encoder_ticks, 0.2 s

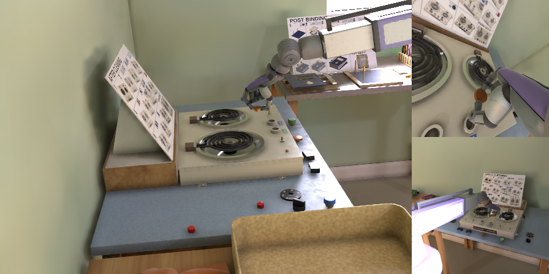R joints -2 80 123 -24 -50 42, 748 -21 109, -1 1 -100, 87 -49 -1, 9, tips 18 27 104, 18 68 106, 7 33 70, -8 28 64, -17 31 56. Torso joints 692. Base. Camera 744 1480 662, 11 -91 -39, -99 -9 -8
2027,2963,123,1780,1474,2523,9,18,27,104,18,68,106,7,33,70,-8,28,64,-17,31,56,692,0,0,2048

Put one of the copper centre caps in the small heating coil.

2072,2970,169,1868,1519,2354,0,17,30,103,19,63,103,7,33,70,-8,28,63,-17,31,56,692,0,0,2048
